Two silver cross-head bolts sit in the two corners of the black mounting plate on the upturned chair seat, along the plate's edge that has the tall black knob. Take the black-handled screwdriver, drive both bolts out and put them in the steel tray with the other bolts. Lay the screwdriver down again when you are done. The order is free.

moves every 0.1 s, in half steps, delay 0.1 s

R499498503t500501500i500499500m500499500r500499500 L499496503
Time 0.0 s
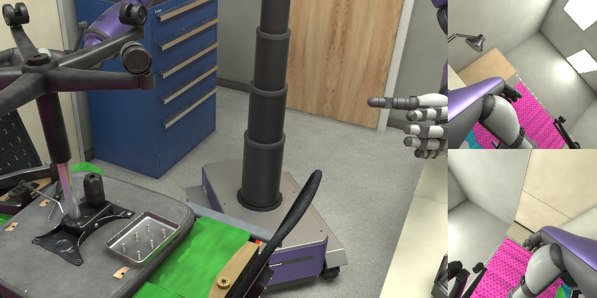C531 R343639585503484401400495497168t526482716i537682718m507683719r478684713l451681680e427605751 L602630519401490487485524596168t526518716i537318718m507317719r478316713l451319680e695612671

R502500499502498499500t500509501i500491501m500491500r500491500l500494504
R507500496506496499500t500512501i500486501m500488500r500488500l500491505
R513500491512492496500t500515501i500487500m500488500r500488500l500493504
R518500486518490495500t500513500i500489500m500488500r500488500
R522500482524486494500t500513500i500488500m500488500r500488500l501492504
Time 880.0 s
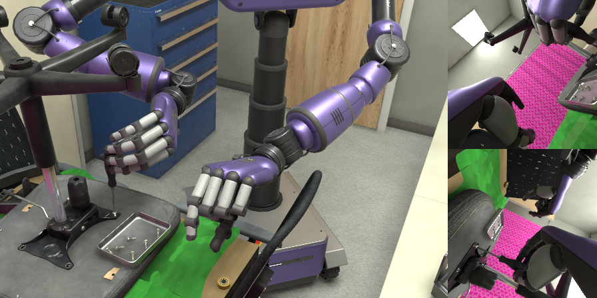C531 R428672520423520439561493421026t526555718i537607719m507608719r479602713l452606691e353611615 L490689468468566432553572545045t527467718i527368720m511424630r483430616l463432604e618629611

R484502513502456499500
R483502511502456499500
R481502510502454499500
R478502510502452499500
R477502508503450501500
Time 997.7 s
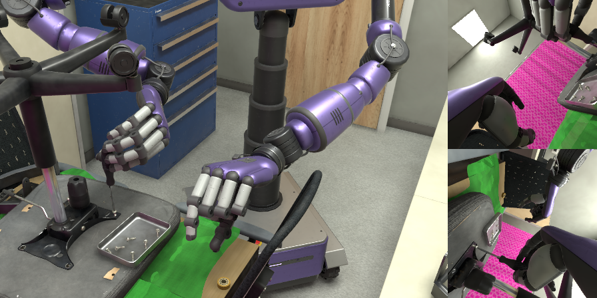C531 R427671520437526427575494434026t526555718i537607719m507608719r479602713l452606691e343593625 L490689467468566432553572545045t527467718i527368720m511424630r483430616l463432604e618629611

R486504508503468501500
R485502506503466501500
R485502506503466501500
R482502505503462501500
R481502503503458501500e513406482
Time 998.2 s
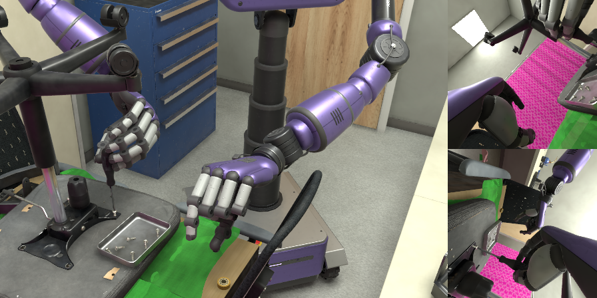C531 R426671520467526409593494464026t525555718i537607719m507608719r479602713l452606691e343557617 L490689467468566432553572545045t527467718i527369720m511424630r483430616l463432604e618629611

R478502501501454502500m500491496
R478502501501452502500
R478502498501452502500
R479502495502454504500
R480502492502456504500
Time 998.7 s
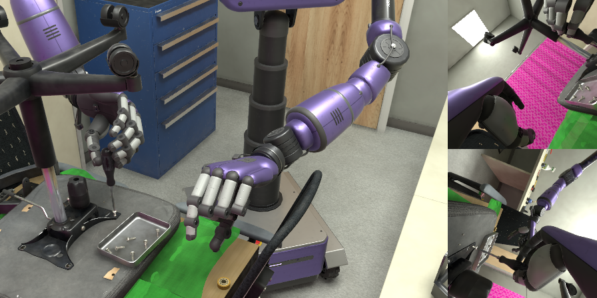C531 R425671520512526404599494511026t525555718i537607719m507608719r479602713l452606691e348538612 L490689467468566432553572545045t527467718i527369720m511424630r483430616l463432604e618629611

R483502493501456502500
R486502494499458503500
R487502493499466503500
R491498496501478502500
R496490500
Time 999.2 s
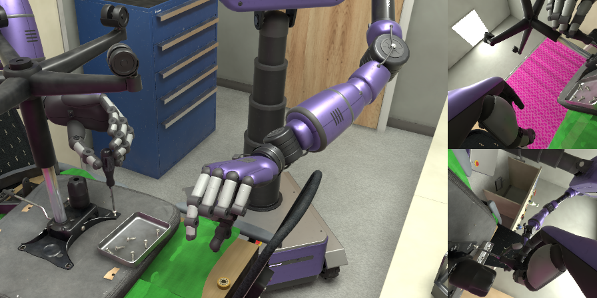C531 R424671519547527416588494547026t526555718i537607719m507608719r479602713l452606691e349539609 L490689467468566432553572545045t527467718i527369720m511424630r483430616l463432604e618629611

R501484502498506501500
R506484503498516501500
R511490508498530501500
R515494510500544500500
R516496512500552500500
